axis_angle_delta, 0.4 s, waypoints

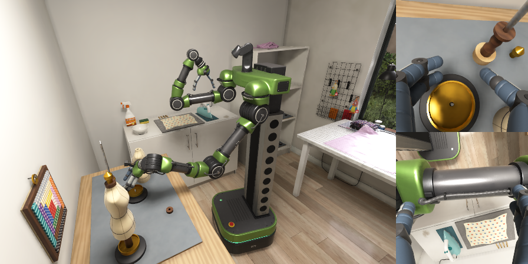R 252 -229 1283, 0 0 -100, 100 0 0, 126, tips 0 -75 146, 12 74 147, -12 74 147. L 807 280 947, 72 -4 -69, 5 -99 11, 49, tips 0 33 145, 12 -33 146, -12 -33 146. Base. Camera 575 1137 1599, -17 -89 -43, -98 21 -5

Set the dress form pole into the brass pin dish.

right position: 0.0 0.0 0.0
left position: 2.0 -3.6 -0.6; rotation: 0.06 -0.73 -0.68 34.1; gripper: 4.8; thumb: 0.0 0.1 0.1; index: 0.0 0.2 0.0; middle: 0.0 0.2 0.0
base: 0.0 0.0 0.0
